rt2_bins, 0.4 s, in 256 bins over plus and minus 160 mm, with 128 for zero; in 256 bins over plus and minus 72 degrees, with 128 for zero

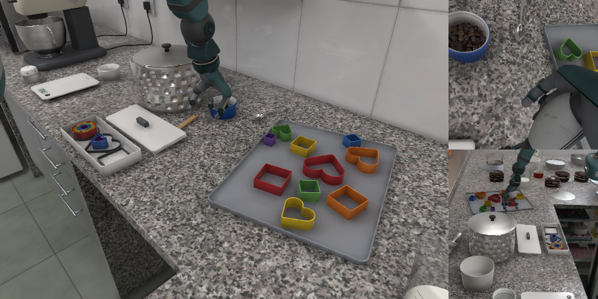R 556 178 99, -37 31 -88, 84 -31 -46, 43, tips 15 7 124, 15 86 125, 6 43 74. Base. Camera 190 -519 498, 43 71 -56, 84 -53 -3

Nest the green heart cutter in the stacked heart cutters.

0 181 98 124 109 106 175 141 128 128 128 128 128 128 128 128 128 128 128 128
